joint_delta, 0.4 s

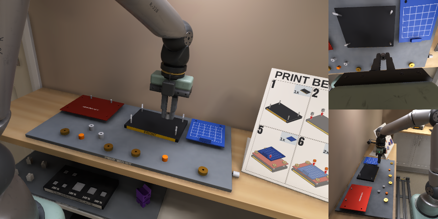R joints 56 13 24 110 -6 59 -28, 402 -252 957, 0 0 -100, -2 -100 0, 14. Torso joints 424. Camera -142 -354 1261, 87 18 -46, 25 -96 9

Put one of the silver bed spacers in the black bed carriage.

R492552488448479501502486
